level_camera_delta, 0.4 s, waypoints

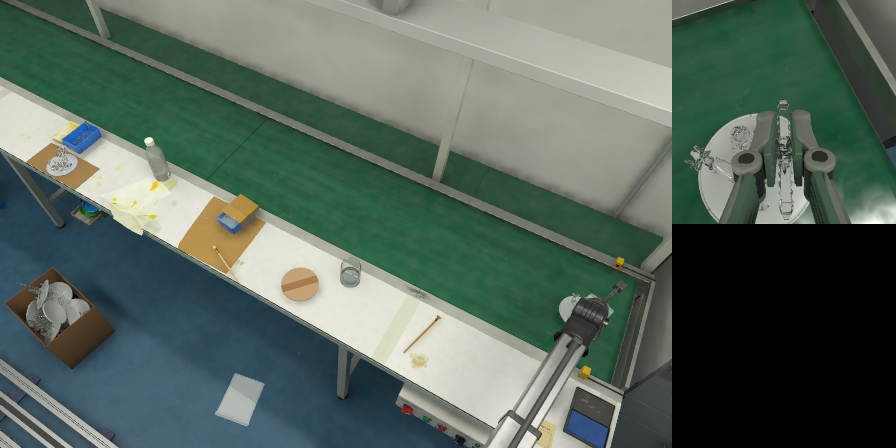R 787 1315 668, 57 67 47, 63 0 -77, 9. Base. Camera 1454, 1 81 59, 100 -1 0

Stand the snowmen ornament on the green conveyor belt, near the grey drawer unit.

R555532535500500500491
